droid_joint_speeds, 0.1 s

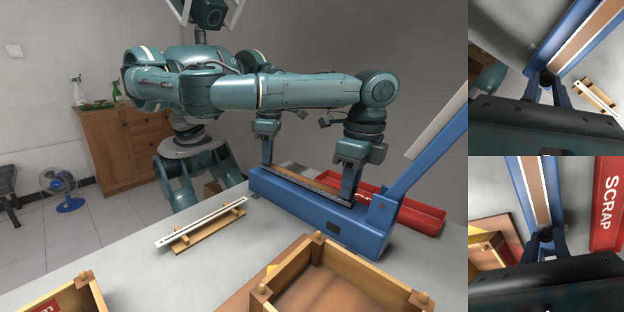R joints 89 2 -88 50 -92 91 -133, 579 -13 892, 1 0 -100, -2 100 0, 26. L joints 82 14 -83 110 -95 98 121, 348 -10 891, 0 1 -100, 44 -90 -1, 25. Torso joints 325. Base. Camera 713 -455 1149, -69 60 -40, 66 75 -2

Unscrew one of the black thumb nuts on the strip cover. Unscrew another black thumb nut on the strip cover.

[0.01, 0.00, -0.01, -0.01, 0.02, 0.00, -1.79, 0.88, -0.05, -0.01, 0.04, 0.01, -0.04, 0.05, 1.78, 0.88, 0.000, 0.000, 0.000, 0.00]
